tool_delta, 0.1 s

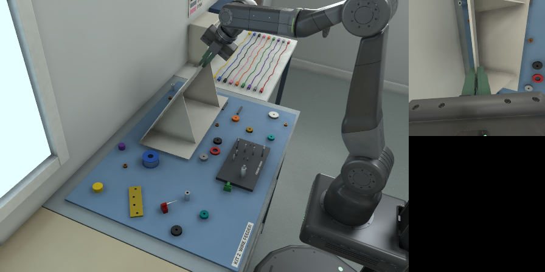R 38 572 1072, -46 87 18, 81 49 -32, 3. Base. Camera 1688, 4 64 77, 100 -7 0

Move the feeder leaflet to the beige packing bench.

R500484473501500500498 B500500500
